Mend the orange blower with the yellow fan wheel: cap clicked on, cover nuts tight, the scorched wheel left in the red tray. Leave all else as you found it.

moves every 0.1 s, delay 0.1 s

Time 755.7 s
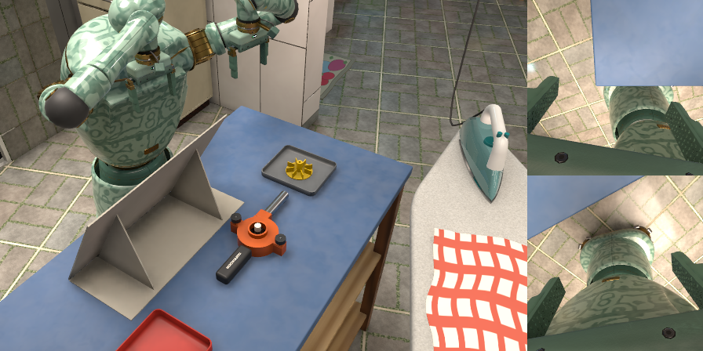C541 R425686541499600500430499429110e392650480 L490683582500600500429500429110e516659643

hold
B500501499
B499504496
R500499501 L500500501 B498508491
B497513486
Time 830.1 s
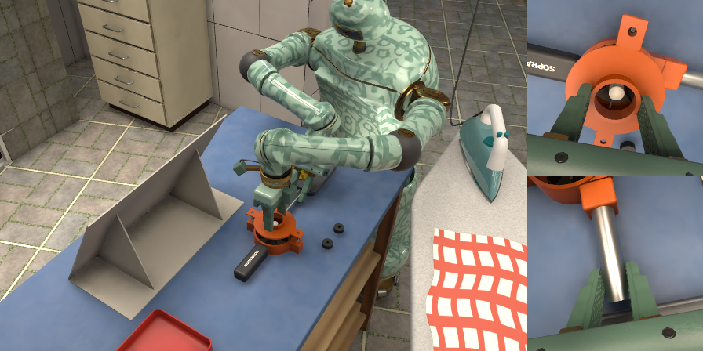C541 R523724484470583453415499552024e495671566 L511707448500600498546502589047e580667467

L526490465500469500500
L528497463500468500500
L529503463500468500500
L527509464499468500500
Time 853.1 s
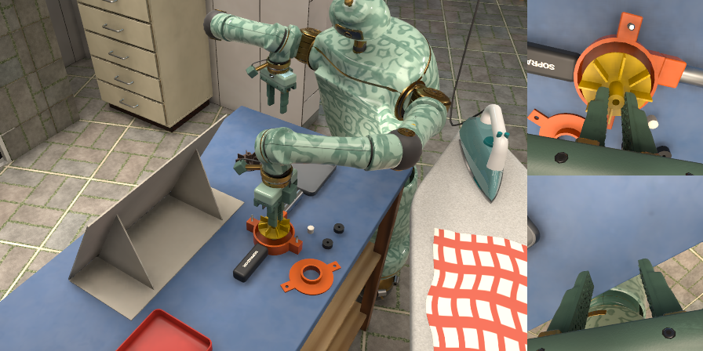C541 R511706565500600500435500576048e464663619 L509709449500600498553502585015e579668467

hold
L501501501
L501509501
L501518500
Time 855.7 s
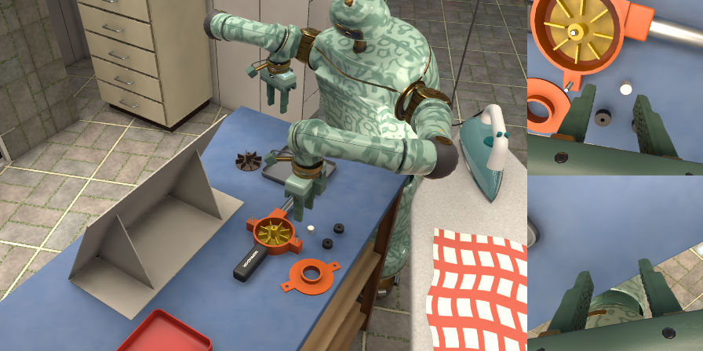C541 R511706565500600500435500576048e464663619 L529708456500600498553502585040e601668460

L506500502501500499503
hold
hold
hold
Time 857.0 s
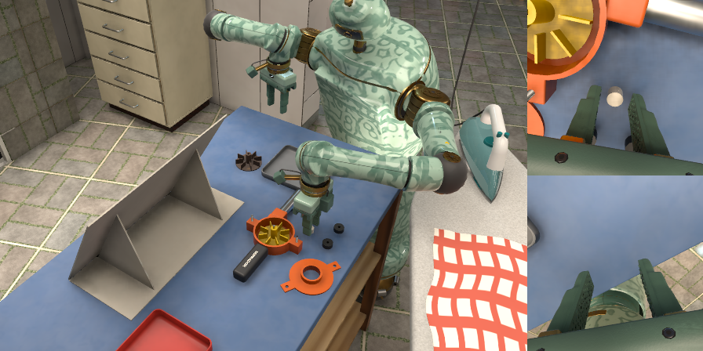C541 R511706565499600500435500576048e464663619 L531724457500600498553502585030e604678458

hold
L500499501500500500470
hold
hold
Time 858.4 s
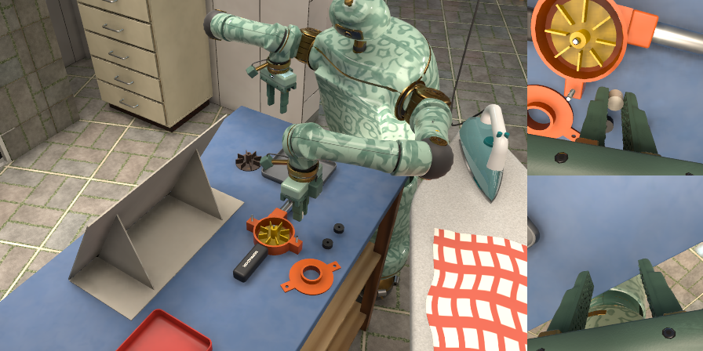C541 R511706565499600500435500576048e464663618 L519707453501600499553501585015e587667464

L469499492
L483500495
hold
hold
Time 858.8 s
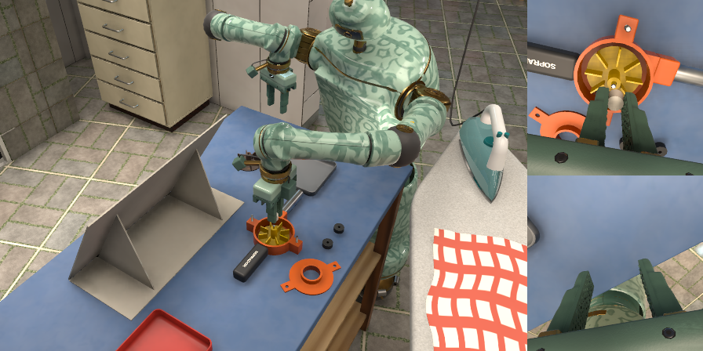C541 R511706565499600500435500576048e464663618 L508706450500600498553501585015e578666468

hold
hold
hold
L501505501
L501511501
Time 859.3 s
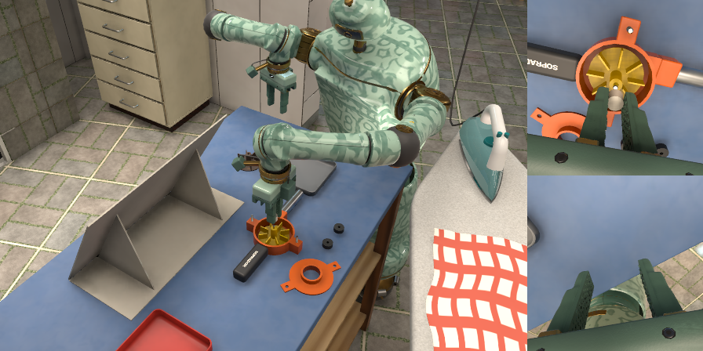C541 R511706565499600500435500576048e464663619 L509707450500600498553502585015e578667468

L500512500
L500508500
L501507501
L501507501
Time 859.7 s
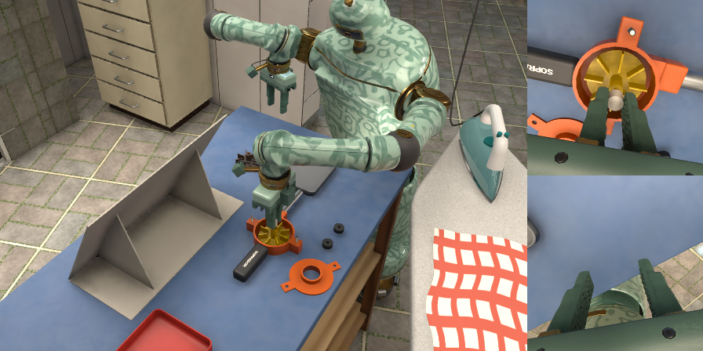C541 R511706565500600500435500576048e464663619 L509712450500600498553502585015e579669467

L500505500
hold
hold
L501499501
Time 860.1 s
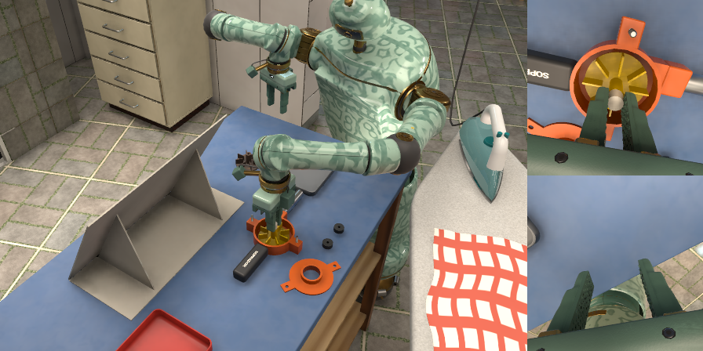C541 R511706565499600500435500576048e464663619 L509714450500600498553502585015e579670467

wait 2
L501502501
L501504501
L500506500
L500508500
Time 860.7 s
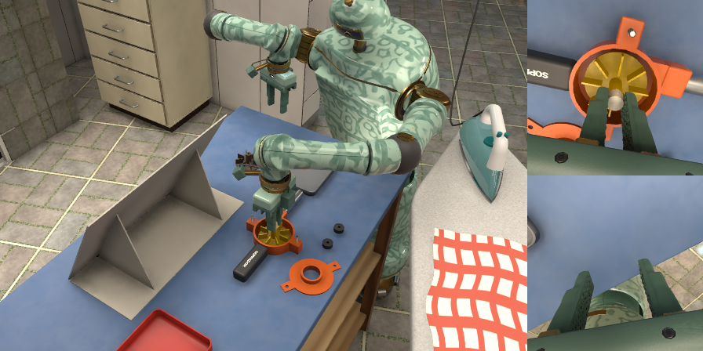C541 R511706565499600500435500576048e464663618 L509714450500600497553502585015e579671467

hold
hold
L501504501
L501500501
L500498501
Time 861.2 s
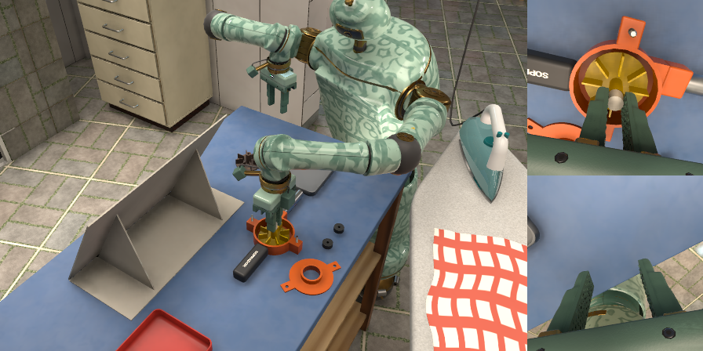C541 R511706565500600500435500576048e464663618 L509714450500600498553502585015e579670467

L500496501501500500500
hold
L501496501
hold
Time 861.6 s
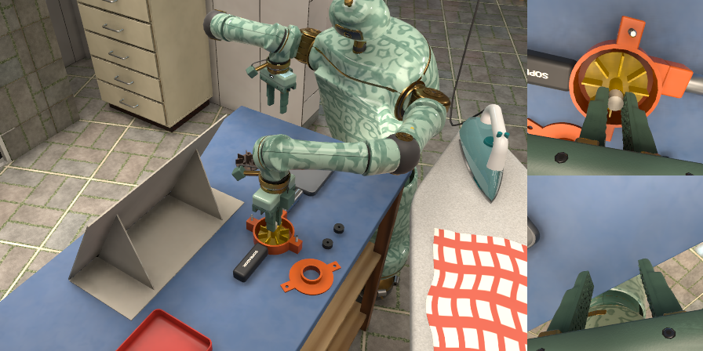C541 R511706565500600500435500576048e464663619 L508713450500600499553501585015e578670467

hold
hold
L500500500
L500502500
hold
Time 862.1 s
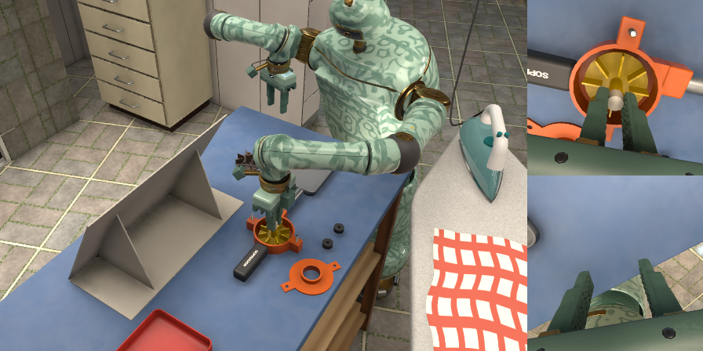C541 R511706565499600500435500576048e464663619 L509714450500600499553501585015e578670467

L501500501
hold
hold
L501500501500500500515
hold
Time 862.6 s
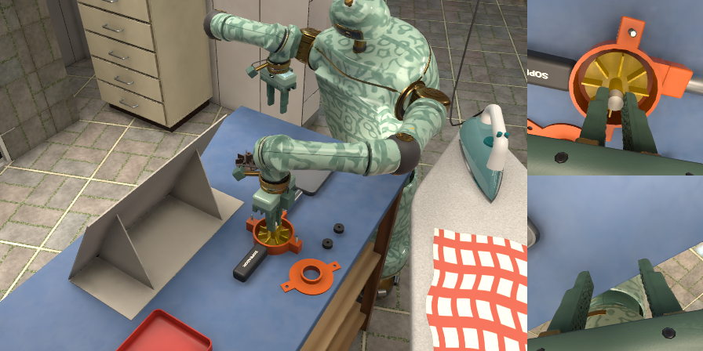C541 R511706565499600500435500576048e464663619 L508714450500600498553502585015e579670467

L501500500
hold
hold
hold
L505486494500505500508
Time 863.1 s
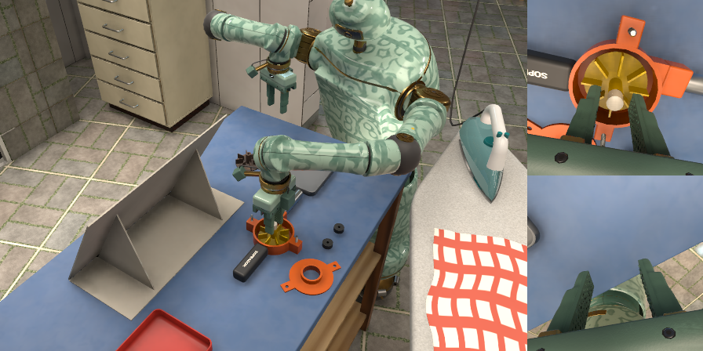C541 R511706565499600500435500576048e464663619 L509714450500600498553502585030e579671467

L512475485500511500522
L522479472500517500500
L530492461500520500514
L533499455500522500500
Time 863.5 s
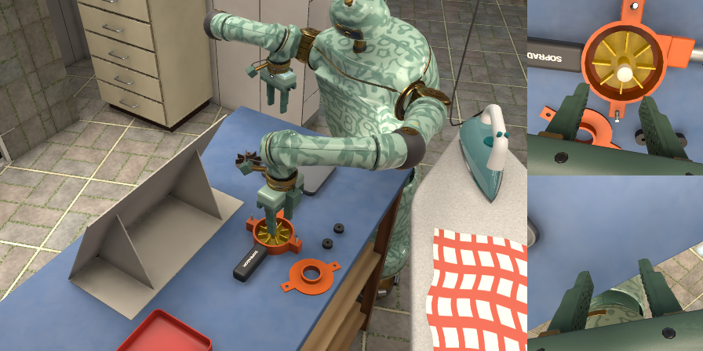C541 R511706565499600500435500576048e464663619 L515707442500600498568501573065e584666465

L532501457500522500508
L527501464500519500500
L521501472499514500500
L512500484499508500500
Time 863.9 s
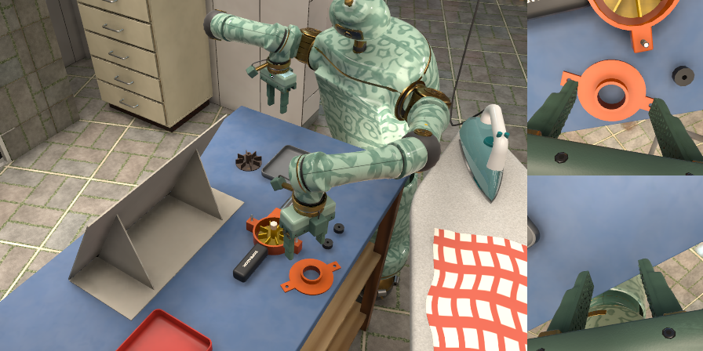C541 R511706565499600500435500576048e464663619 L528708425500600499586501551074e589666464

L505499494
hold
hold
L500510501500500499494
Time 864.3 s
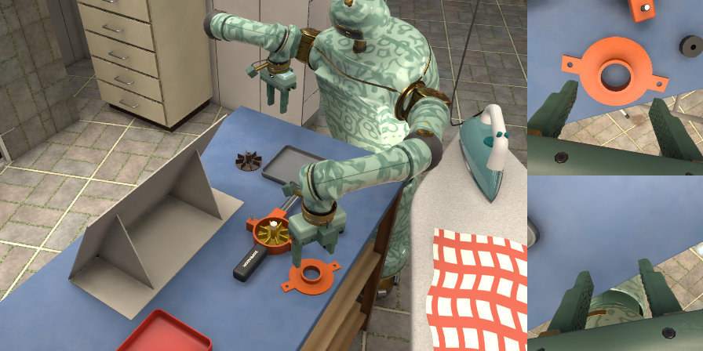C541 R511706565499600500435500576048e464663619 L530708422500600498588501547074e589666463

L500521501500500499488
L500528501500499500500
L501528501
L501524501
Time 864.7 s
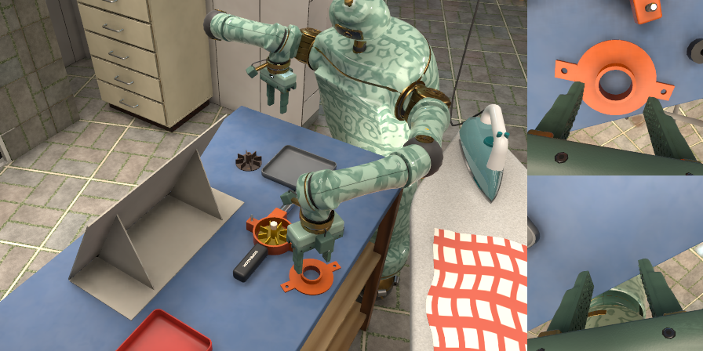C541 R511706565500600500435500576048e464663619 L530717422500600499588500548062e591671462

L501517500
L500509500
hold
hold
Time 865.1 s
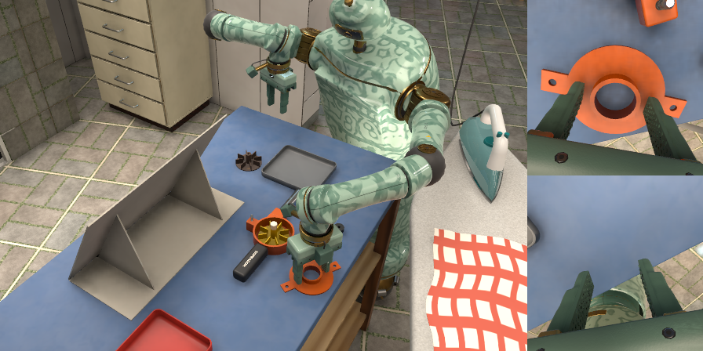C541 R511706565499600500435500576048e464663619 L530724422500600499588500548062e592674461

L500499501499500500460
L500499501499500500460
L501499500500500500460
L501499500500500500490
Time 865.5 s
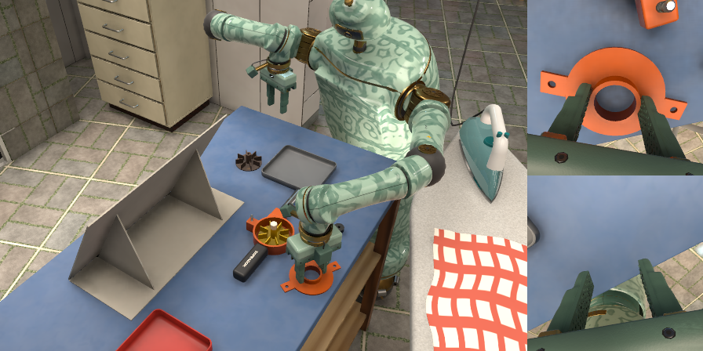C541 R511706565499600500435500576048e464663619 L530724422500600498588501548047e592674461

L501499501500500500490
L500499501500500500490
hold
hold
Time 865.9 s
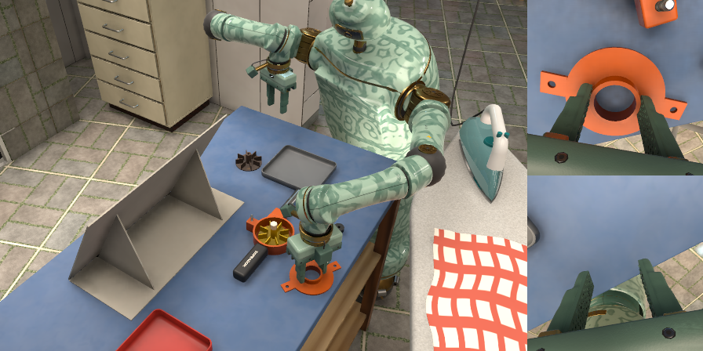C541 R511706565499600500435500576048e464663619 L530724422500600498588500548047e592674461

hold
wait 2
L500485501500505500500
L499471503500512500500
L492461512500522500500
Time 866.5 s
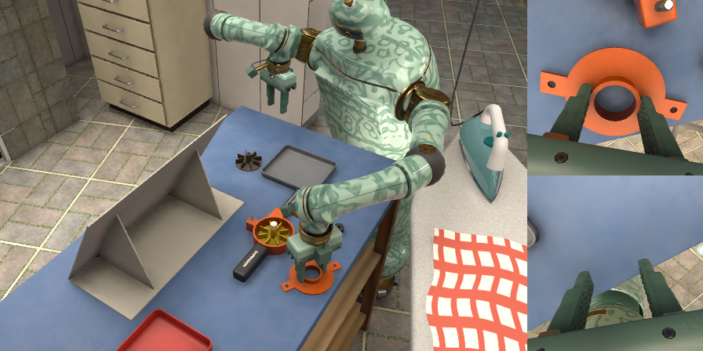C541 R511706565500600500435500576048e464663618 L530720422500600498590500543047e591671462

L485461522500532500500
L477469533500537499500
L472481540500538499500
L470491542500537500500
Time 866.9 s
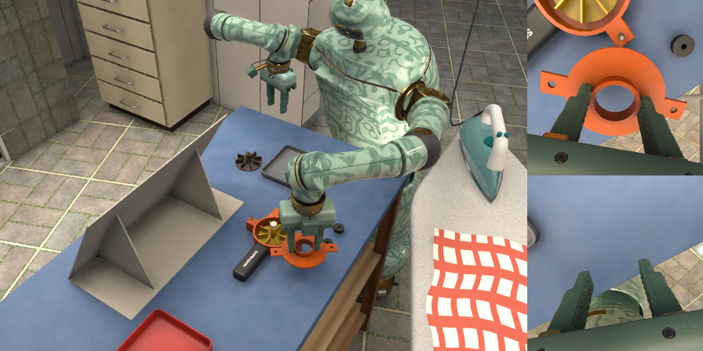C541 R511706565499600500435500576048e464663618 L522706432500600498600499498047e585663466

L471495540500534500500
L476498534501529500500
L481499526501522500500
L490499515500512500500
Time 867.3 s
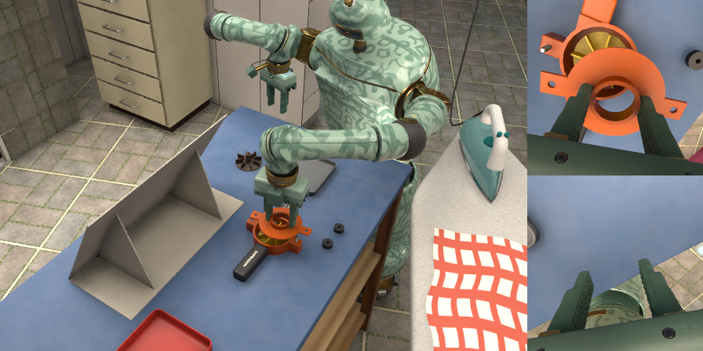C541 R511706565499600500435500576048e464663618 L510704448500600498588499453047e578661470

L497499506500504500500
hold
hold
hold
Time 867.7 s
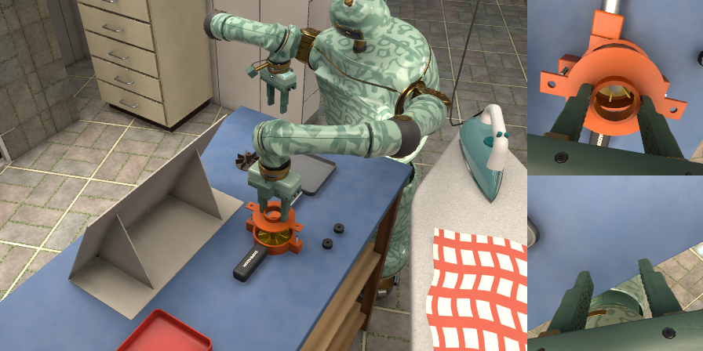C541 R511706565499600500435500576048e464663618 L508704450500600498585499447047e578661470

hold
L501499500
hold
L501499500
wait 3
L501508501
L500517501
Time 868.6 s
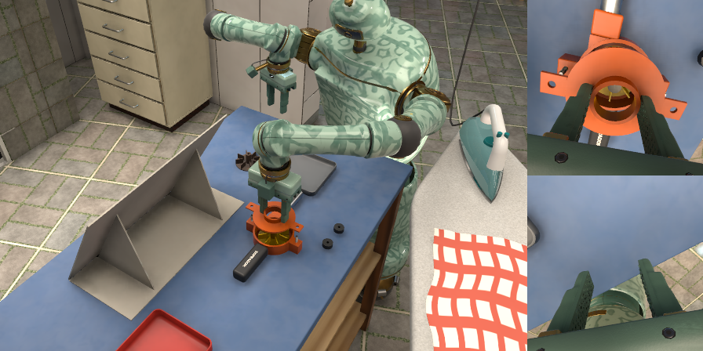C541 R511706565499600500435500576048e464663619 L509705450500600498585499447047e578662470

L500517501
L500510501
L501507500
L501508500
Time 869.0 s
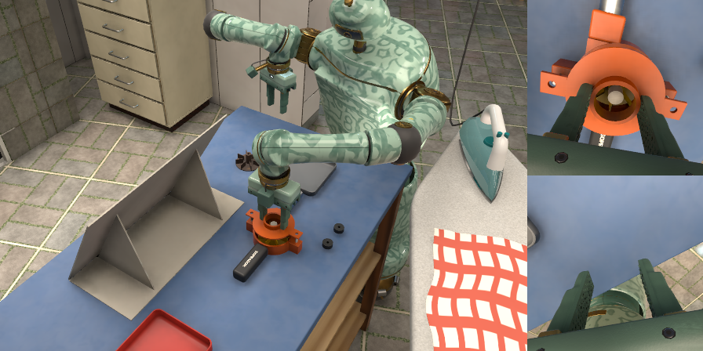C541 R511706565499600500435500576048e464663619 L508711450500600498585499447047e578665468

hold
hold
L500499501
hold
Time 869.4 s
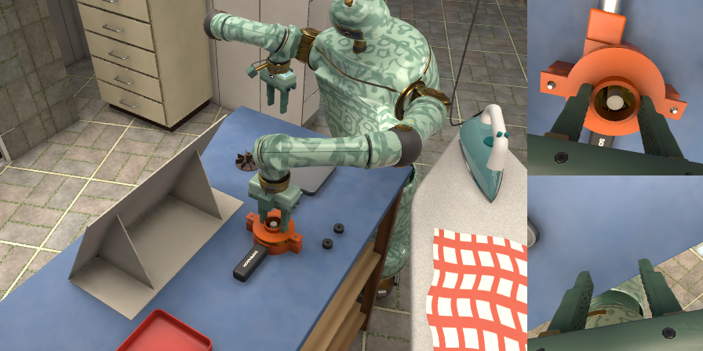C541 R511706565499600500435500576048e464663619 L508713450500600498585499447047e579666468

hold
hold
L501505501
L501510500
L501508500
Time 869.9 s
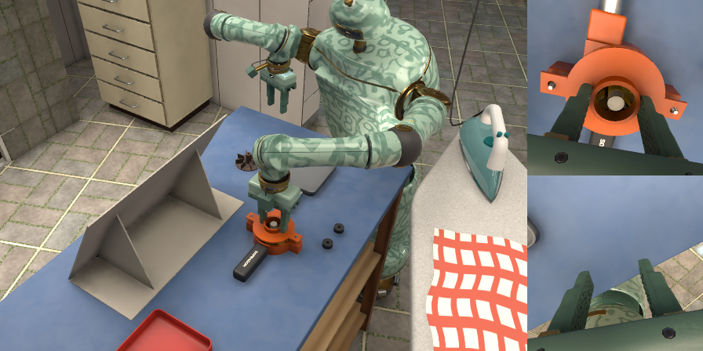C541 R511706565499600500435500576048e464663619 L508716450500600498585499447047e579667467

hold
hold
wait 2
L501501501500500500515
hold
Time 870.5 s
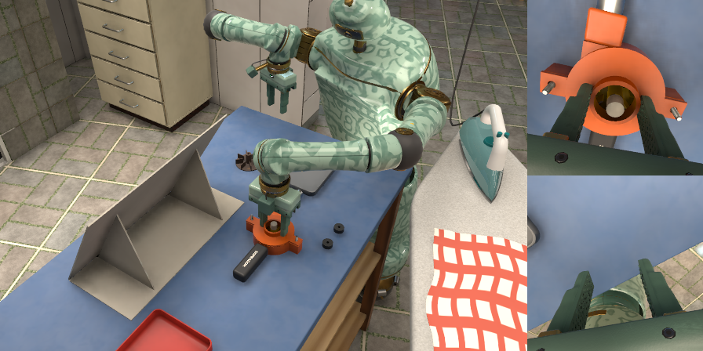C541 R511706565499600500435500576048e464663619 L508716450500600498585499447047e579667467

hold
L500499500
hold
hold
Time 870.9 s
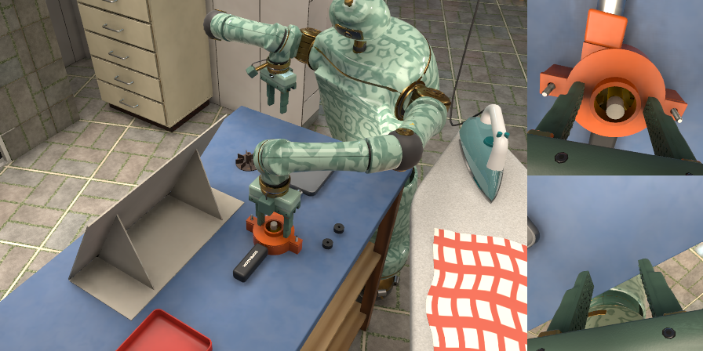C541 R511706565499600500435500576048e464663619 L508716450500600498585499447062e579668467

hold
R504501482497498502500 L505483499500498500497
R507503464494496505500 L513470498500496500493
R510504451491494507500 L530473494500493500500
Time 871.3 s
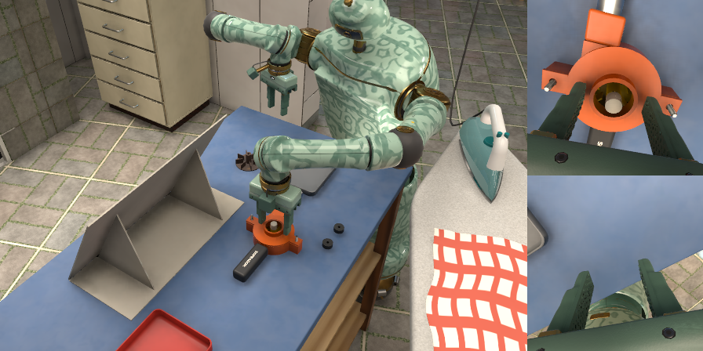C541 R512707558497600496433501574048e466662612 L511710450500600498586499449055e581664467

R511504445490494507500 L546486491500491500496
R512504442489494508500 L554496490500490500500
R512504442489493509500 L554500490500490500497
R511504442489493509500 L546501492500492500500
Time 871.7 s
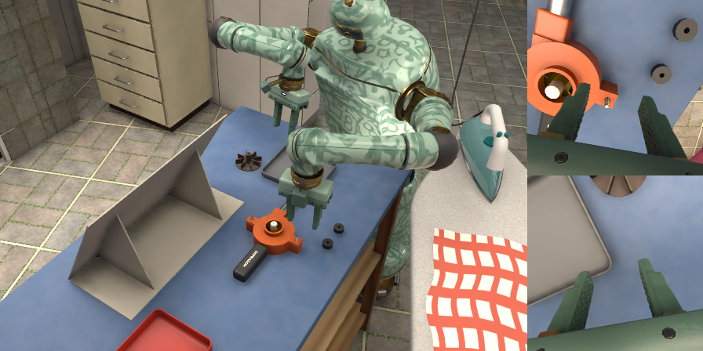C541 R517709534487597481426503567048e473660595 L531707446499600498592500462048e602663461

R511504442489493509500e521503463 L536501494500494499500
R511504443489493509500 L520501497501496499500
R511504443489494509500
R511503444489494509500
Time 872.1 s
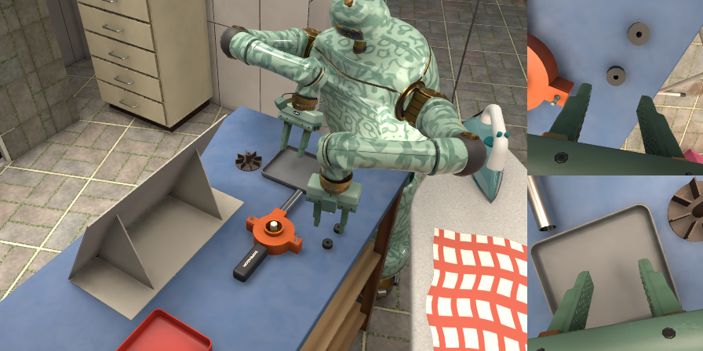C541 R523711507476590464419502559048e483660580 L540708444500600498595500467048e611665460

R511503447490494509500 L501499501
R509502455492495508500
R507501466494496506500
R504500481496498504500
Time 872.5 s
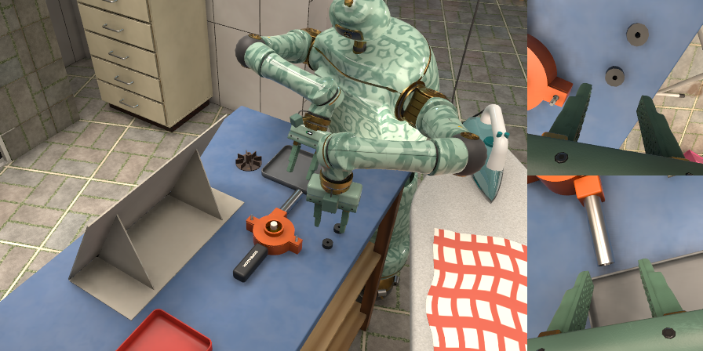C541 R526712490470584454416499554048e494662570 L541708444500600499595499467048e611665460

hold
hold
hold
hold
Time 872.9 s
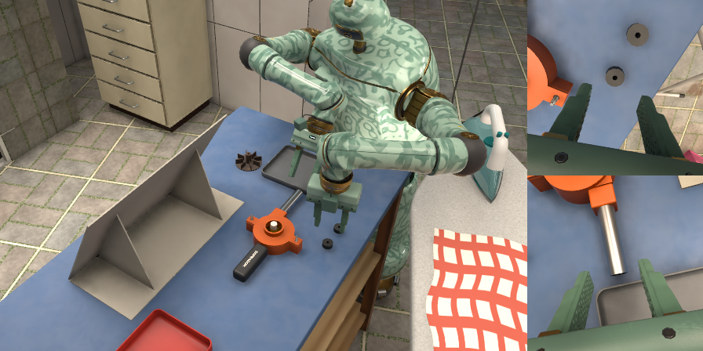C541 R526712489470583453415499553048e495662569 L541708444500600499595499467048e611665460

hold
R496513494499499500500e497514497 L501511500499501500494
R492526488 L501523500499501500488
R490529486 L500531500500501500500
R492521489 L500530500
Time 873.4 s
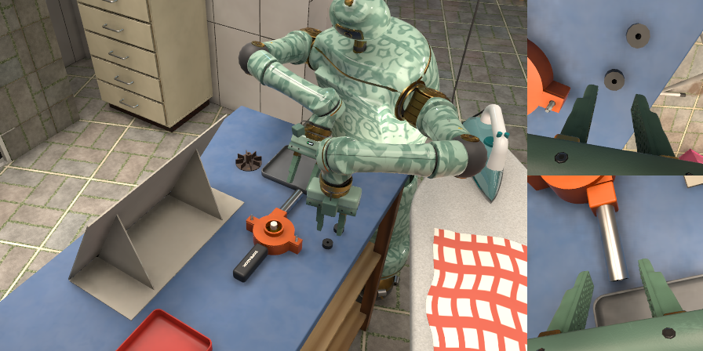C541 R524719486470583453415500553048e494669567 L541714444500600498594499466036e612669459

R497511494 L501524501500501500500
R500503498 L501518501
L501509501
hold
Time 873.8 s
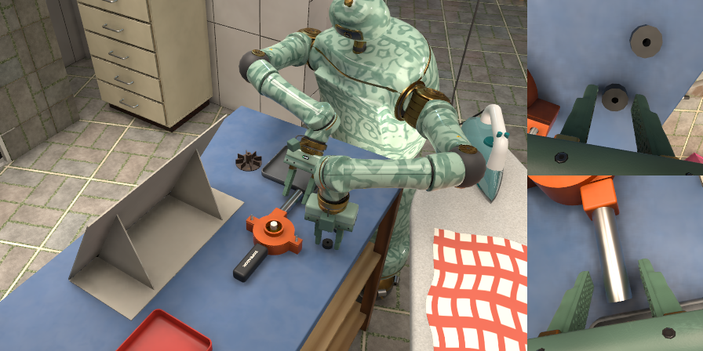C541 R523724483470583452415500553048e495671566 L541724444500600498594499465036e612673458

R500499501 L500499501
R500499501500500500460 L500499501500500500464
R500500501500500500460
R500500501500500500467
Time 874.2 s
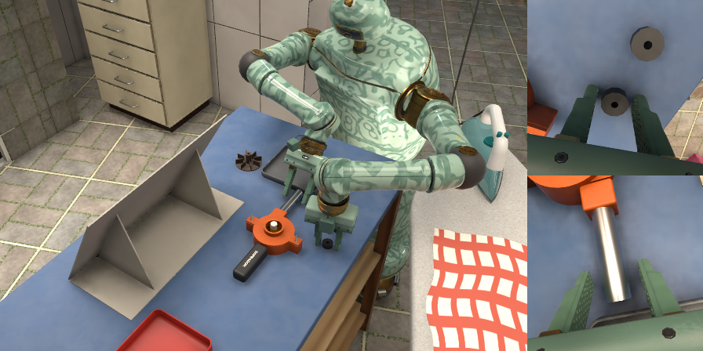C541 R523724484470583452415500553024e494671567 L541724444500600498594499465023e612673458

hold
hold
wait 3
L500489500500491500500
L500479500500481501500
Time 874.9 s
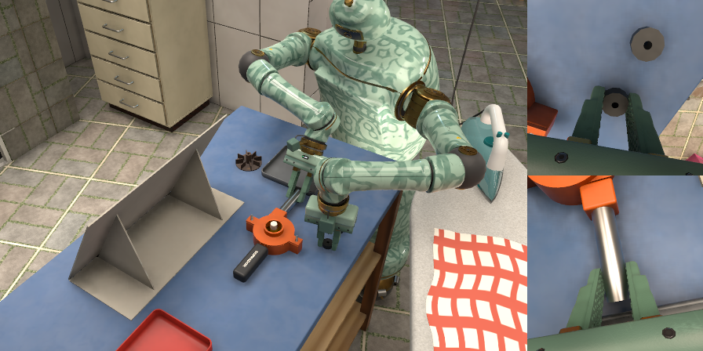C541 R522724484470583452415500552024e494671567 L541723444500600498595499470023e612672458

L498476500500467501500
L497479500500455500500
L493480500500449500500
L491481500500447500500
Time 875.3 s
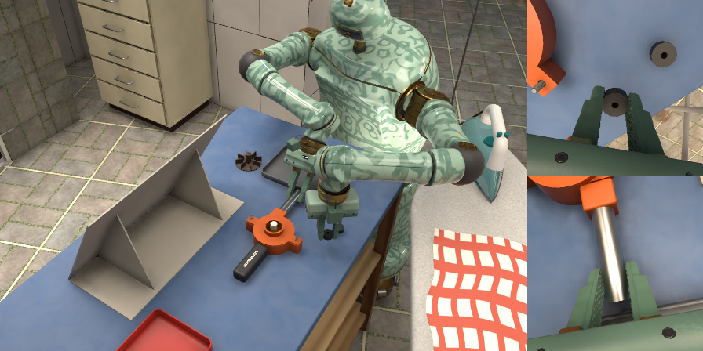C541 R522724484470583452415500552024e494671567 L539714444500600498596501529023e610670459

L488484499500447500500
L486486499500447500500
L483489498499448501500
L482491498499448501500
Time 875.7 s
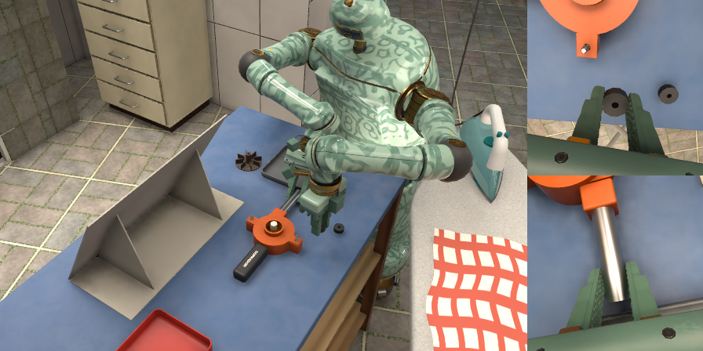C541 R522724484470583452415500552024e494671567 L533708443500600498548501588023e602669460

L481494498500448501500
L480495498500447501500
L480497498500448500500
L481498498500451500500
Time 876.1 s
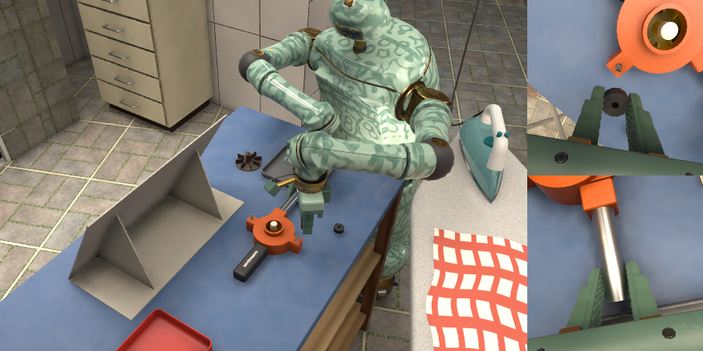C541 R522724484470583452415500552024e494671567 L525706442501600499473501596023e592669462

L488499499499469501500
hold
hold
hold
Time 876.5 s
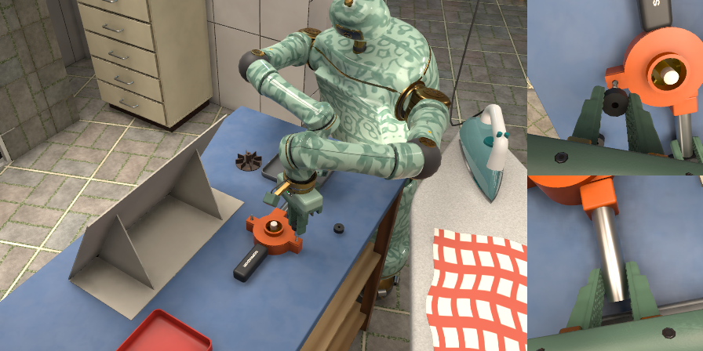C541 R522724484470583452415500552024e494671567 L522706442500600498448502585023e589670462

L501507501
L502514501
L502514501
L501509501
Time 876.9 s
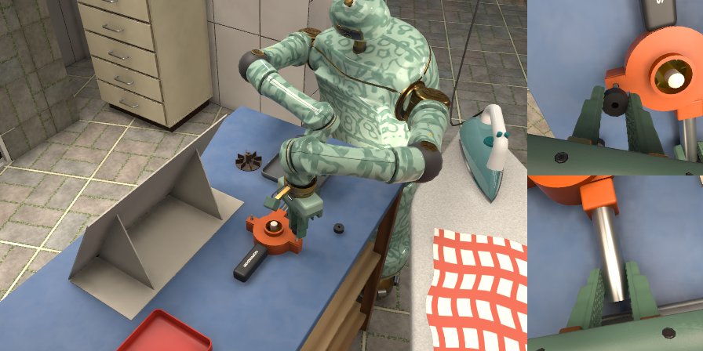C541 R522724484470583452415500552024e494671567 L522710442500600498448502586023e590673461

L501508501
L501508500
L500505500
hold
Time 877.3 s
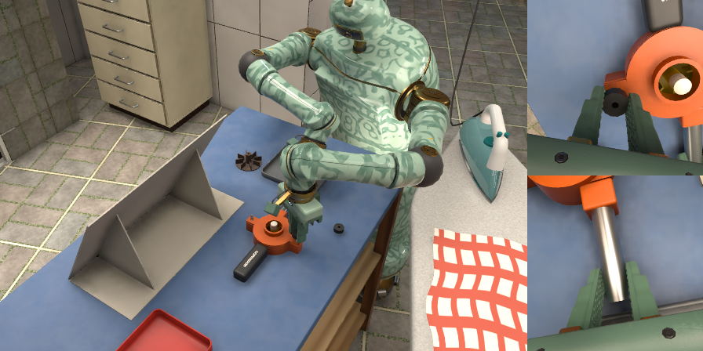C541 R522724484470583452415500552024e494671567 L522714442500600498448501586023e591675461

hold
hold
L501503501
L501505501500503500500
L501504500500523499500
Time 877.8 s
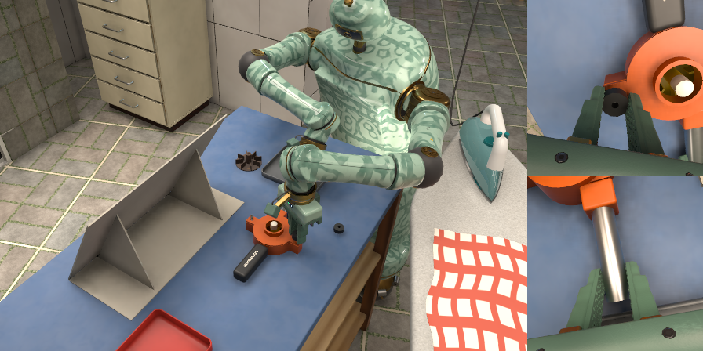C541 R522724484470583452415500552024e494671567 L522715442500600498450502586023e591676461

L500501501500544499500
L500500501500554499500
L501500501500556499500
L501500501499556499500
